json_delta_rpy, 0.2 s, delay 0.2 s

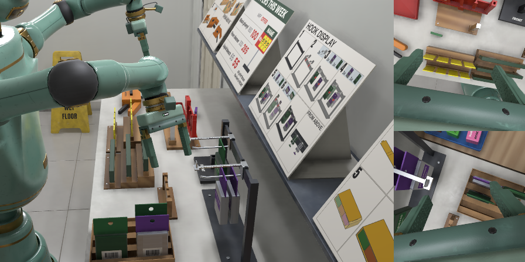R 501 -249 282, 23 -36 -90, -84 -53 -1, 93. L 467 402 363, 26 0 -97, 0 -100 0, 110. Base. Camera 398 -1288 856, 14 89 -43, 99 -14 4

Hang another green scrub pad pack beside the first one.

{"right": {"position": {"x": -10.1, "y": 0.4, "z": -19.4}, "rotation": {"roll": -0.5, "pitch": 0.1, "yaw": -6.8}}}
